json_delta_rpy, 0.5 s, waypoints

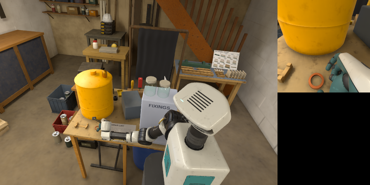R 518 -549 25, 52 -10 -85, -18 -98 0, 32, tips 16 15 108, 16 79 109, 6 44 74, -10 40 66, -22 39 60. Base. Camera 215 353 1038, -2 -82 -57, -100 -2 5

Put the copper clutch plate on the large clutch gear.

{"arm": {"position": {"x": 0.8, "y": -3.3, "z": -2.1}, "rotation": {"roll": -0.1, "pitch": -0.2, "yaw": -0.7}, "thumb": {"thumb_x": -0.1, "thumb_y": 0.3, "thumb_z": -0.1}, "index": {"index_x": -0.5, "index_y": 0.0, "index_z": -0.2}, "middle": {"middle_x": 0.0, "middle_y": 0.0, "middle_z": 0.1}, "ring": {"ring_x": 0.0, "ring_y": 0.0, "ring_z": 0.1}, "little": {"little_x": 0.2, "little_y": 0.0, "little_z": 0.1}}, "base": {"forward": -0.5, "left": 0.1, "turn_left": 0.0}}
